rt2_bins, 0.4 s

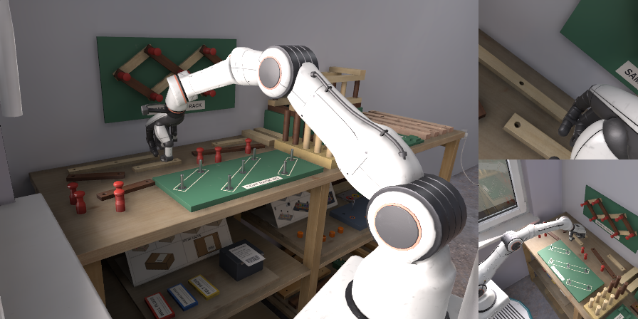R 886 -147 28, 0 -2 -100, 97 -24 1, 21, tips 24 37 155, 24 96 157, 8 61 106, -14 57 94, -30 55 85. Base. Camera -38 579 444, 59 -74 -34, -77 -63 3

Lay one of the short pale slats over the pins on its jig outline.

0 131 131 126 128 128 128 217 128 128 128 128 128 128 128 128 128 128 128 128 128 128 128 128 128 128
